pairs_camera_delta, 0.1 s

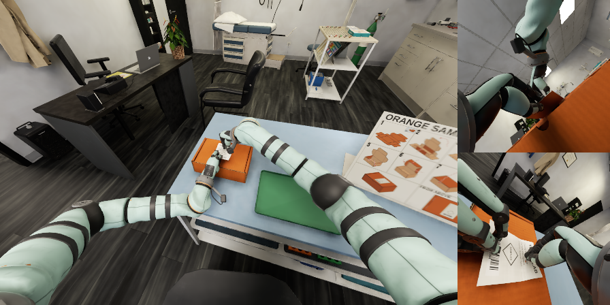R -17 -26 688, -8 59 80, -63 -65 42, 0, tips 11 38 103, 17 37 104, 4 40 104. L -37 20 624, 25 -33 91, -11 92 37, 0, tips 13 -31 105, 18 -42 105, 4 -44 104. Base. Head 4 40. Camera 577, -1 -68 -74

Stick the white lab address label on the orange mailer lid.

R: position x=+1 y=+3 z=+5 rotation rx=-0.2 ry=+0.1 rz=+0.0 grip=+1 thumb thumb_x=+4 thumb_y=+16 thumb_z=-7 index index_x=-1 index_y=-7 index_z=-4 middle middle_x=+0 middle_y=-5 middle_z=-2 | L: position x=+0 y=+0 z=+1 rotation rx=-0.1 ry=+0.0 rz=+0.0 grip=+12 thumb thumb_x=+0 thumb_y=+8 thumb_z=+0 index index_x=+0 index_y=-9 index_z=+1 middle middle_x=+0 middle_y=-6 middle_z=+1 | base forward=+0 left=+0 turn_left=+0.0 | head pan=-0.1 tilt=+0.0
